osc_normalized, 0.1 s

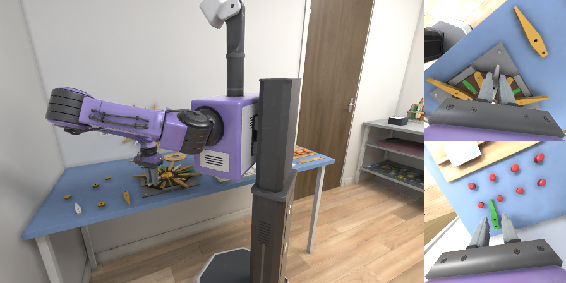R 146 -826 46, 0 1 -100, 72 69 1, 29. L 375 137 44, 0 0 -100, 99 15 0, 15. Base. Camera -257 673 455, 50 -82 -29, -86 -51 -2

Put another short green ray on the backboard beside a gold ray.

[-0.001, 0.004, 0.000, 0.000, 0.000, 0.000, 0.39, 0.000, 0.000, 0.000, 0.000, 0.000, 0.000, 1.00, 0.000, 0.000, 0.000]
